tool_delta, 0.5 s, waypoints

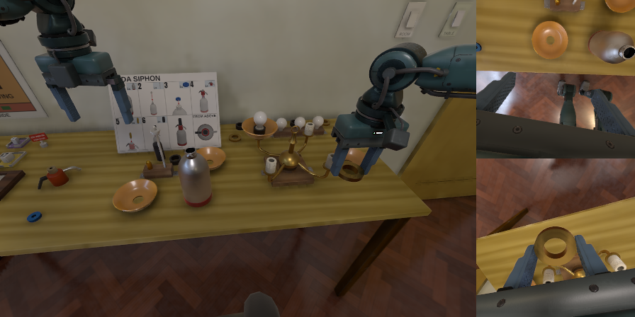R 240 305 340, -1 100 1, -100 -1 -8, 54. L -290 214 404, 0 100 0, 100 0 -9, 110. Base. Camera 530, 0 63 77, 100 0 0

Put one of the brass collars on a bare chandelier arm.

R499499500500500500494 L501501500500500500500 B544463517
